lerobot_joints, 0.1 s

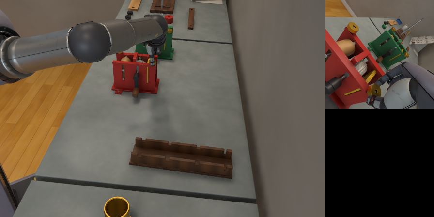R joints 129 50 43 97 -46 -41 -36, 527 -142 934, 0 0 -100, 54 84 0, 9, tips 11 24 104, 14 55 105, 6 38 53, -8 36 47. Torso joints 705. Base. Camera 33 -970 1515, 43 64 -64, 85 -53 4
{"j1.pos": 129.1, "j2.pos": 50.5, "j3.pos": 43.1, "j4.pos": 97.0, "j5.pos": -45.7, "j6.pos": -41.3, "j7.pos": -36.2, "grip.pos": 12, "thumb_x.pos": 11.0, "thumb_y.pos": 24.3, "thumb_z.pos": 103.8, "index_x.pos": 13.5, "index_y.pos": 54.8, "index_z.pos": 105.1, "middle_x.pos": 5.7, "middle_y.pos": 37.9, "middle_z.pos": 53.0, "ring_x.pos": -8.4, "ring_y.pos": 35.8, "ring_z.pos": 47.4, "t1.pos": 705.0, "forward.pos": 0.0, "left.pos": 0.0, "turn_left.pos": 0.0}

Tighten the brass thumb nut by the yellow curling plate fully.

{"j1.pos": 130.5, "j2.pos": 50.3, "j3.pos": 41.7, "j4.pos": 98.0, "j5.pos": -46.7, "j6.pos": -39.9, "j7.pos": -33.3, "grip.pos": 0, "thumb_x.pos": 23.2, "thumb_y.pos": 63.8, "thumb_z.pos": 80.0, "index_x.pos": 21.4, "index_y.pos": 17.1, "index_z.pos": 82.0, "middle_x.pos": 5.7, "middle_y.pos": 38.0, "middle_z.pos": 52.9, "ring_x.pos": -8.4, "ring_y.pos": 35.8, "ring_z.pos": 47.4, "t1.pos": 705.1, "forward.pos": -0.1, "left.pos": -0.1, "turn_left.pos": 0.0}
